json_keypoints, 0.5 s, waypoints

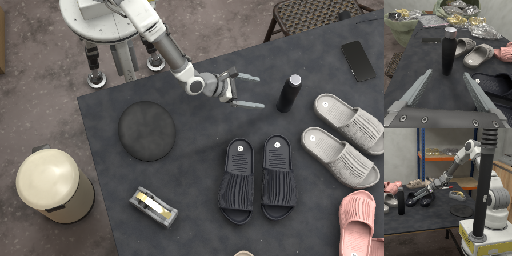R 539 354 141, 17 83 -53, 98 -20 0, 80. Camera 1076 -34 1529, -33 11 -94, 31 95 0
{"arm": {"points": [518.3, 253.7, 204.4, 489.8, 363.6, 141.2, 587.6, 343.5, 140.8]}}

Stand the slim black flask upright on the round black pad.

{"arm": {"points": [546.2, 381.9, 157.8, 517.5, 491.9, 94.6, 615.5, 471.7, 94.2]}}
